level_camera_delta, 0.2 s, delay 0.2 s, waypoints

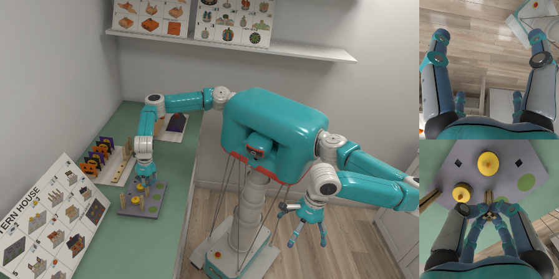R -195 836 817, 0 100 1, 100 0 -7, 7, tips 0 -10 122, 10 0 123, 0 11 122, -10 0 122. L 351 669 504, 0 100 0, -76 0 64, 126, tips 0 73 123, 73 0 123, 0 -73 123, -73 0 123. Base. Camera 934, 6 58 82, 100 -10 0

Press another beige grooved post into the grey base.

R500515500498500500493t500528477i462500462m500463466r537500464 L500500500 B500500500
